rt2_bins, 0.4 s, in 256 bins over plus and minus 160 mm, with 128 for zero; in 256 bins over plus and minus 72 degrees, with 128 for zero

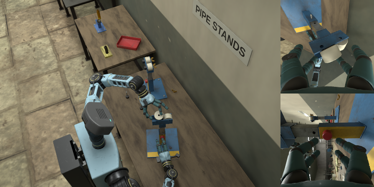R 397 51 883, 18 98 -1, 0 -1 -100, 41, tips 18 -29 131, 19 28 131, -19 29 131, -19 -28 131. L 418 131 1088, 24 -61 -75, 81 -30 50, 112, tips 18 69 130, 19 -68 130, -19 -34 132, -19 34 132. Base. Camera 66 -695 2375, 20 61 -77, 91 -40 -8

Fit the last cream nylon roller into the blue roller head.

0 128 128 128 128 128 128 161 128 128 128 128 128 128 128 128 128 128 128 128 127 128 158 136 116 109 89 128 119 128 128 136 128 128 128 128 128 128 128 128 128 128
